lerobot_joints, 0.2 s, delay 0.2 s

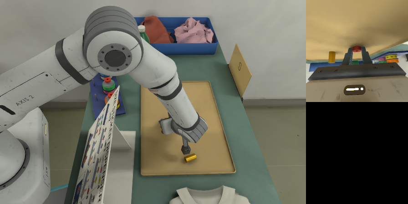R joints 8 57 97 58 55 32, 596 78 21, -4 71 -71, -100 -5 0, 25. Torso joints 489. Base. Camera 365 -398 720, 22 62 -75, 95 -32 1
{"j1.pos": 8.3, "j2.pos": 57.1, "j3.pos": 97.1, "j4.pos": 57.8, "j5.pos": 55.1, "j6.pos": 31.6, "grip.pos": 23, "t1.pos": 488.8, "forward.pos": 0.0, "left.pos": 0.0, "turn_left.pos": 0.0}

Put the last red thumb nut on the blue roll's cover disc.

{"j1.pos": 8.3, "j2.pos": 57.3, "j3.pos": 96.9, "j4.pos": 57.8, "j5.pos": 54.8, "j6.pos": 31.7, "grip.pos": 41, "t1.pos": 488.5, "forward.pos": 0.2, "left.pos": 0.0, "turn_left.pos": 0.0}
